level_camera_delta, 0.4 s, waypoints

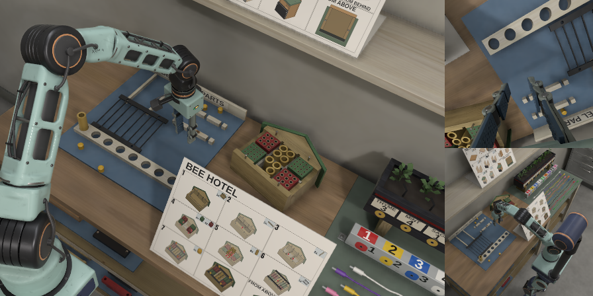R -9 1054 902, 6 100 6, -71 0 71, 38. Base. Camera 1201, 7 78 63, 100 -9 0

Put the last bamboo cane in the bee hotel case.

R358500542497500503500 B500500500
